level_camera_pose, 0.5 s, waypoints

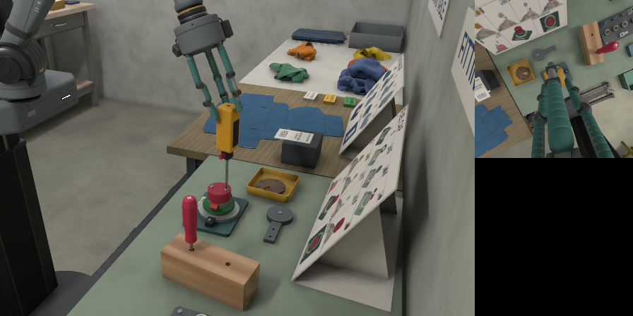R -14 351 895, 36 90 -23, -5 -22 -97, 50. Base. Camera 646, 1 47 88, 100 -3 0
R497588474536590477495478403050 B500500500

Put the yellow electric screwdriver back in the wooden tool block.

R497583474536591478494478403041
